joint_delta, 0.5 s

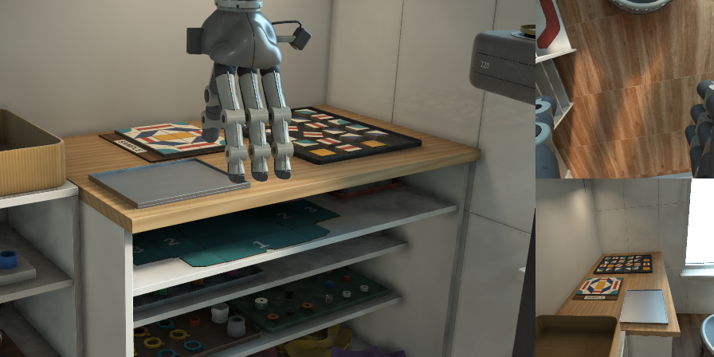R joints 20 28 13 118 -22 42 -100, 525 -73 235, 0 0 -100, 0 100 0, 152, tips 0 -92 176, 30 90 178, 0 90 178, -30 90 178. Torso joints 877. Base. Camera 881 838 498, -39 -87 -30, -92 39 4

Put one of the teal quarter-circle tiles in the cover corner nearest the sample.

R503500501500501500497500t500500500i500500500m500500500r500500500 B478500523
